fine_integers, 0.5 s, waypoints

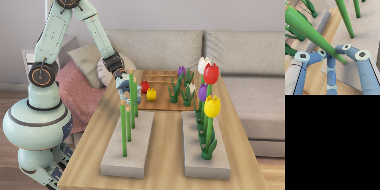R 415 -121 119, 53 -72 -46, -62 4 -78, 10, tips 0 -13 145, 18 4 146, -8 1 143. Base. Camera 533 -1145 665, -8 89 -45, 100 8 -1
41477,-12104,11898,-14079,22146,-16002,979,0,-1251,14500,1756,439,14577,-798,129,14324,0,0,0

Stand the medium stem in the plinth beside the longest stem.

41469,-12176,11968,-14107,22172,-15940,1661,0,-1718,14475,2187,647,14571,-1162,320,14335,-13,9,0
